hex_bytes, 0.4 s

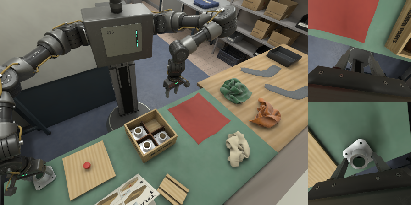R -494 760 181, 0 100 1, -95 0 -30, 72. L 129 666 627, 1 100 0, -82 0 -57, 55. Base. Camera 1639, 3 77 64, 100 -4 0

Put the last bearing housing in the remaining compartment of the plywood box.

7F8802807800800800BE18008008008008008007F1800800800
